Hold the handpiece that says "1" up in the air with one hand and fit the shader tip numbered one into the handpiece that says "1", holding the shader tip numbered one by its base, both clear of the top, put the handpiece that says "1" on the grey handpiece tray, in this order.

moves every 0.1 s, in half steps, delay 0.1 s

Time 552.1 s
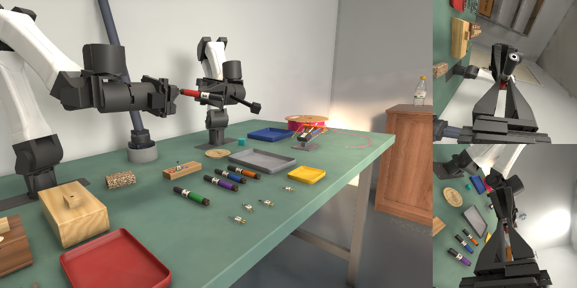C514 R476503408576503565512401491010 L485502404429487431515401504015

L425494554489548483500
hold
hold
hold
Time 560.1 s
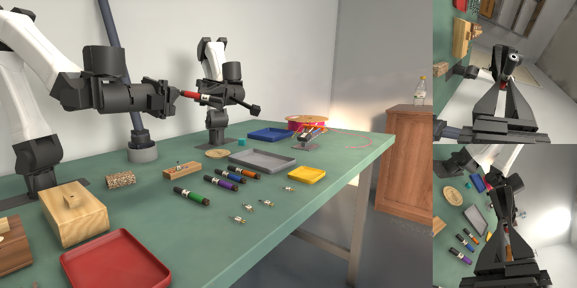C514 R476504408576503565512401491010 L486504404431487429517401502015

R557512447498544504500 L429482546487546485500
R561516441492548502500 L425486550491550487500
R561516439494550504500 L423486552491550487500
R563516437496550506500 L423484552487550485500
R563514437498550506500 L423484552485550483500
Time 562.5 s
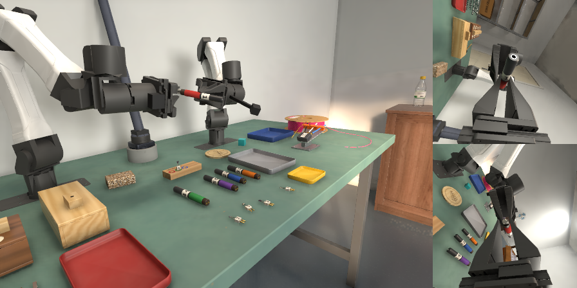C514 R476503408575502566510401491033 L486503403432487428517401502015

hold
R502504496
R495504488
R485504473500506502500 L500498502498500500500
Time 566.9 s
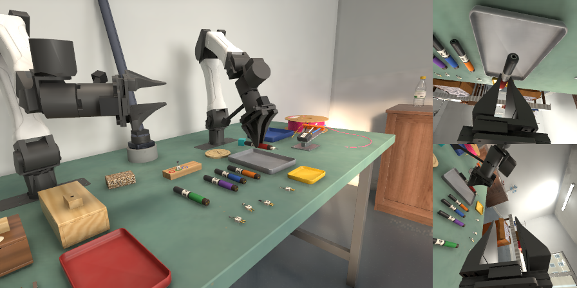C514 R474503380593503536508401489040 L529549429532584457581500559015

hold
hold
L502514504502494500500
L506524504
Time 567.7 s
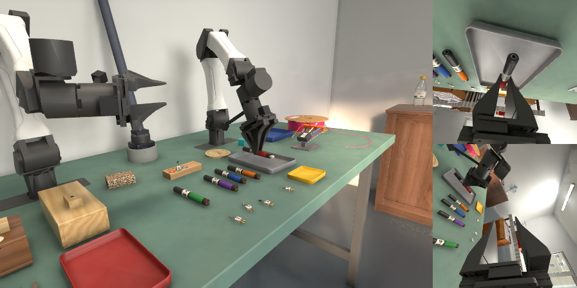C514 R474503380593503536508401489040 L529555431531587462577500563015

L509520488494496496500
L509514488
hold
hold
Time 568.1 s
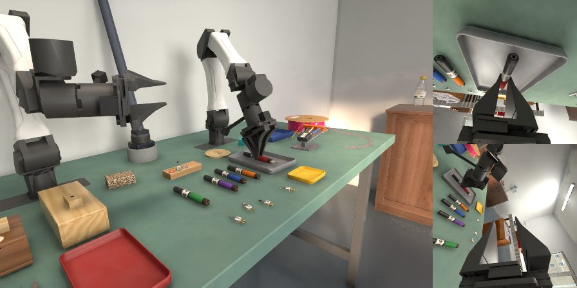C514 R474503380593503536508401489040 L529559431532587462577499564015

hold
hold
L502500496498498498510
hold
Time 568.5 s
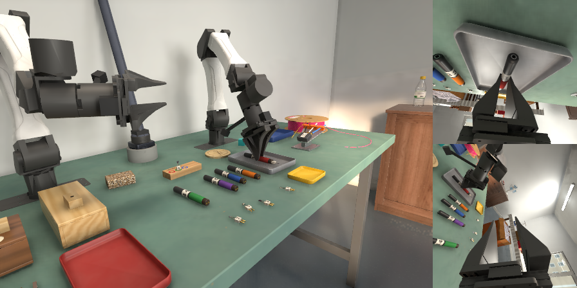C514 R474503380593503536508401489040 L530559430533586461577500564015

hold
hold
L504498498
L502486498
L500470498498496500515
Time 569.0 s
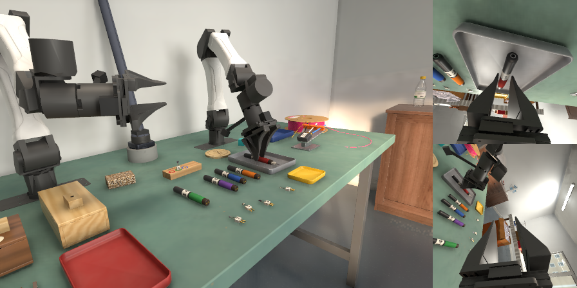C514 R474503380593503536508401489040 L530559430533586461577499564025

L496444502
L489424509
L479412527
L469414546
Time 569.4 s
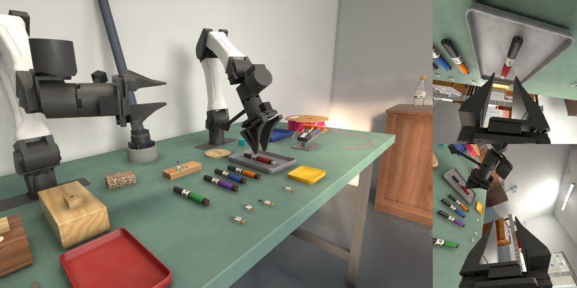C514 R474503380593503536508401489040 L530550428535583457577501564040

L459424562
L454440572
L456458568
L465474558
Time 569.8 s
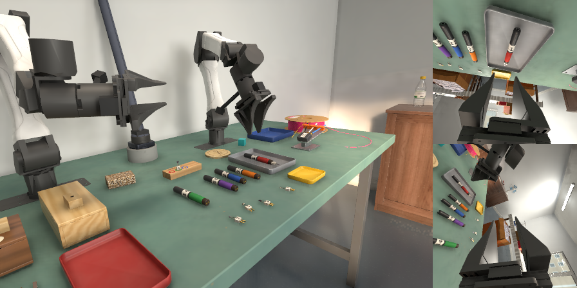C514 R474503380593503536508401489040 L525537432535583456577502564040

L476488543
L486496529
hold
hold
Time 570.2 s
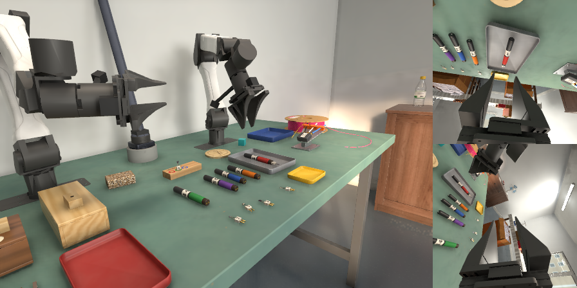C514 R474503380593503536508401489040 L521534438533585459577501564040

hold
hold
hold
hold
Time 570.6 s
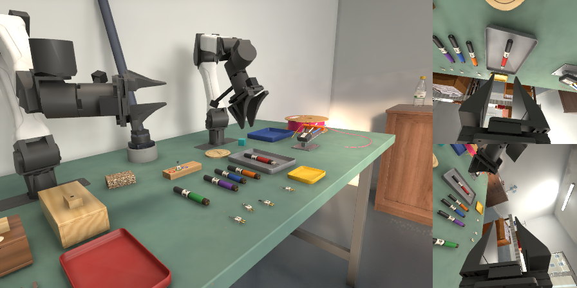C514 R474503380593503536508401489040 L521534438533586460576500564040

hold
hold
hold
hold
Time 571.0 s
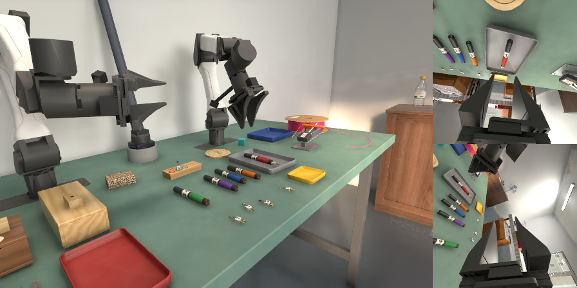C514 R474503380593503536508401489040 L521534438533586460576500564040

hold
hold
hold
hold
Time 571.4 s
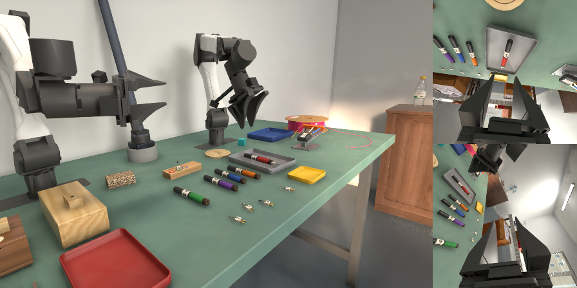C514 R474503380593503536508401489040 L521534438533586460576500564040

done
